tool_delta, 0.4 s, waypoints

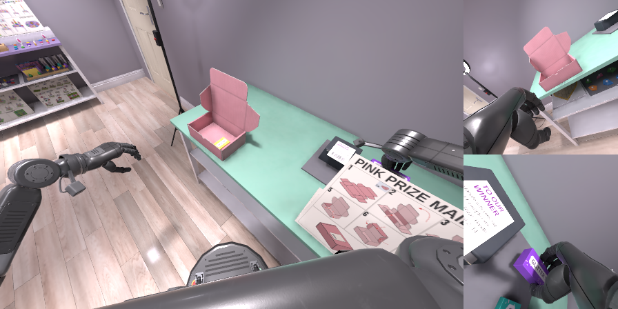R 601 505 321, 30 91 -27, 67 0 74, 37, tips 16 19 125, 21 72 126, 4 71 125, -13 70 122, -27 68 110. L -358 460 322, 18 94 29, -50 34 -79, 34, tips 15 -22 124, 21 -71 125, 4 -72 125, -12 -72 121, -28 -74 110. Base. Head -10 50. Camera 1391, 0 79 62, 100 0 0

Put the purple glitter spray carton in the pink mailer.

R487500466500500500485t499512498i500494499m500495499r500498500l500500500 L500500500t500500500i500500500m500500500r500500500l500500500
